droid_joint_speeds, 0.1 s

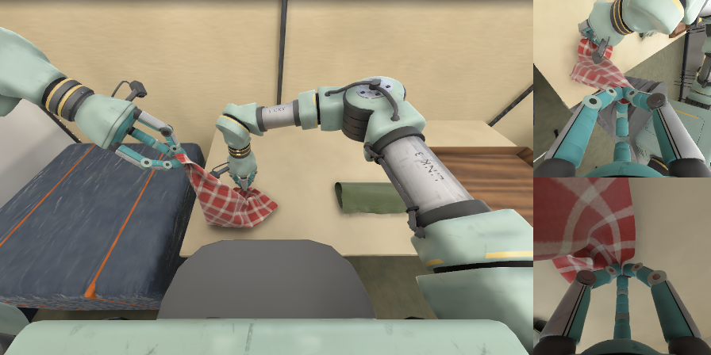R joints 97 0 -106 85 -107 88 -133, 470 75 48, -1 0 -100, 99 17 -1, 3, tips 0 -9 147, 8 5 147, -9 6 147. L joints 81 66 -52 122 -82 93 -42, 370 186 276, 0 -70 -71, 26 -69 68, 0, tips 0 7 147, 4 -3 148, -10 -6 147. Torso joints 278. Base. Head 0 50. Camera 103 3 528, 64 0 -77, 0 -100 0

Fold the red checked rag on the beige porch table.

[0.03, 0.55, 0.20, 0.51, 0.02, -0.08, 0.64, 1.00, 0.000, 0.000, 0.000, 0.000, 0.000, 0.000, 0.000, 0.000, 0.000, 0.14, 0.06, -0.05, -0.09, -0.11, 0.31, -0.45, 0.98, 0.000, 0.000, 0.000, 0.000, 0.000, 0.000, 0.000, 0.000, 0.000, 0.000, 0.000, 0.000, 0.00, 0.00, 0.00]
